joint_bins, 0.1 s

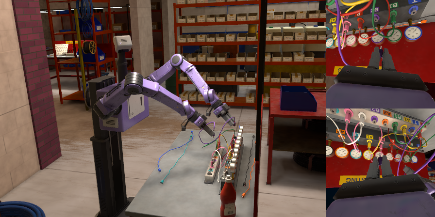R joints 130 15 42 102 -101 -32 77, 611 -19 194, 64 28 -72, -51 85 -13, 13. L joints 134 15 25 92 -84 -24 68, 684 163 200, 68 -8 -73, 23 97 12, 13. Torso joints 677. Base. Camera 1113 -1666 859, -42 86 -29, 91 42 -5

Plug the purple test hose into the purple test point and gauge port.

116 135 131 129 107 122 147 1 118 133 135 128 101 119 157 1 128 128 128 128
